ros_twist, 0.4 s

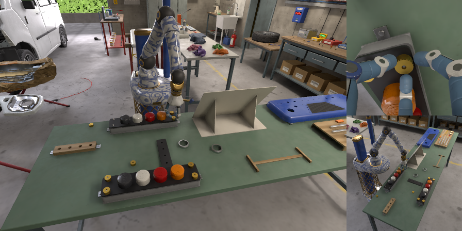R 409 118 72, -2 -6 -100, 71 -71 3, 27, tips 0 -20 146, 21 10 147, -16 13 146. Base. Camera 1300 -69 700, -81 16 -57, 19 98 1

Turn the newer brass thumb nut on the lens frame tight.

twist: {linear: {x: 0.001, y: -0.002, z: -0.001}, angular: {x: 0.02, y: 0.12, z: 1.94}}
gripper: {position: 0.029}
thumb: {thumb_x: 0.000, thumb_y: -0.004, thumb_z: 0.003}
index: {index_x: -0.003, index_y: 0.003, index_z: 0.000}
middle: {middle_x: -0.003, middle_y: -0.003, middle_z: 0.002}
cmd_vel: {linear: {x: 0.000, y: 0.000}, angular: {z: 0.000}}
